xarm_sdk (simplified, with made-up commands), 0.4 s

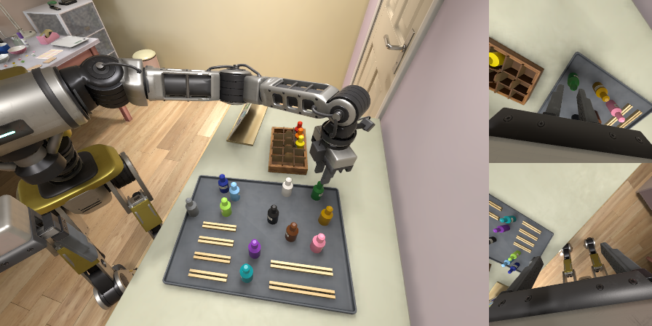R 403 15 267, 0 0 -100, 0 -100 0, 110. L 456 547 101, -1 1 -100, 89 -45 -1, 26. Base. Camera 623 184 560, -54 38 -75, 62 79 -4
right.set_servo_cartesian([403.5, 15.5, 266.8, -180.0, 0.0, 0.0])
right.set_gripper_position(850)
left.set_servo_cartesian([456.0, 547.1, 100.7, -179.4, -0.1, 63.2])
left.set_gripper_position(203)
base.move(0.0, 0.0, 0.0)

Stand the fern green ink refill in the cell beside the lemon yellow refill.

right.set_servo_cartesian([403.0, 15.6, 267.1, -180.0, 0.0, 0.0])
left.set_servo_cartesian([461.2, 543.7, 100.2, -179.5, 0.0, 62.3])
base.move(0.0, 0.1, 0.0)
